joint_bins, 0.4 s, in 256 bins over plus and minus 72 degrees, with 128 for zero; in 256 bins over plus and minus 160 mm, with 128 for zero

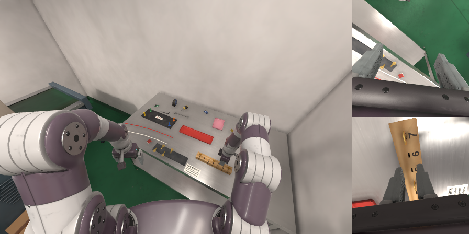R joints 21 48 26 92 -1 14 -80, 419 -330 80, 1 -1 -100, -86 51 -1, 24. L joints 5 -1 20 127 0 35 -5, 322 211 309, 0 0 -100, 0 100 0, 94. Torso joints 864. Base. Camera 24 -3 895, 72 -2 -69, -2 -100 0

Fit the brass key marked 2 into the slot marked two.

116 136 127 120 128 129 140 65 128 128 128 128 128 128 128 255 128 128 128 128
